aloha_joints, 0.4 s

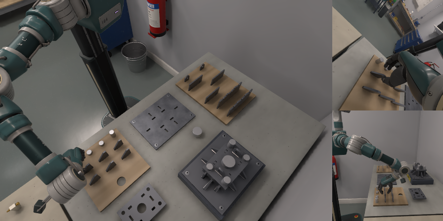R joints 97 74 -128 67 -63 103 -2, 338 -514 936, -3 21 -98, -97 24 8, 26, tips 15 26 125, 24 67 125, 6 67 125, -10 40 66, -21 39 60. Torso joints 770. Base. Camera 730 -512 1641, -30 44 -84, 85 53 -2
[1.690, 1.289, -2.240, 1.174, -1.108, 1.799, -0.038, 0.27, 0.015, 0.026, 0.125, 0.024, 0.067, 0.125, 0.006, 0.067, 0.125, -0.010, 0.040, 0.066, -0.021, 0.039, 0.060, 0.770, 0.000, 0.000, 0.000]

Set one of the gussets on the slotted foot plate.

[1.600, 1.255, -2.220, 1.133, -1.087, 1.744, -0.065, 0.12, 0.015, 0.034, 0.125, 0.024, 0.060, 0.125, 0.006, 0.059, 0.125, -0.010, 0.040, 0.066, -0.021, 0.039, 0.060, 0.765, 0.000, 0.000, 0.000]
